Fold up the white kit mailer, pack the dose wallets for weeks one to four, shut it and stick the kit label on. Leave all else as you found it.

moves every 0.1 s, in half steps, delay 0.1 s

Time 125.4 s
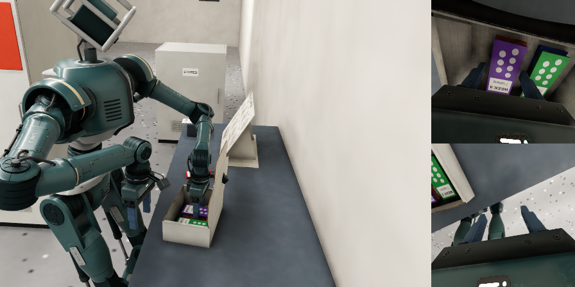C524 R457651455500600500474500403069e412589395 L498685514500600500480500402071e494617588

R566458526508564506500 L498386516499490501500
R567456528508566506500e559488516 L496394531500478503500
R568458526508568506500 L497412549498458507500
R569460523508568503500 L498430565497442508500
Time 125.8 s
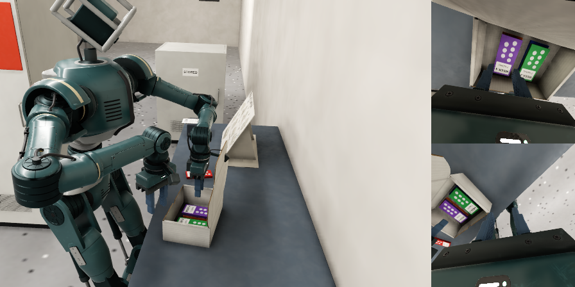C524 R469643459497600507436503424036e424588398 L497663517499600499488499401036e498608593

R572464518508568503500 L498440574497434508500
R576470511508566506500 L498446576495434510500
R579480503508568506500 L497446579495434510500
R581486495510568505500 L502448575497434508500
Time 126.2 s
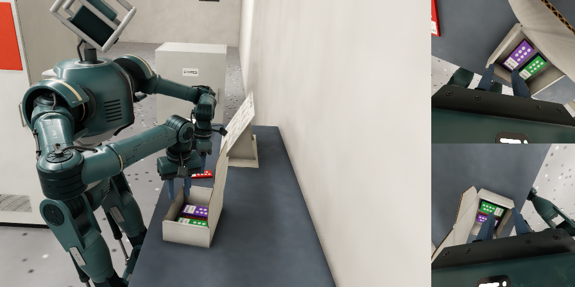C524 R485635463498599514407503465036e434586402 L497649532495600494533496406036e495603610

R582488491508568503500 L521448560497436508500
R577492491507562504500 L545452540495436510500
R548496493504538502500 L569464509494434508500
R517498498501514499500 L584478484496434507500
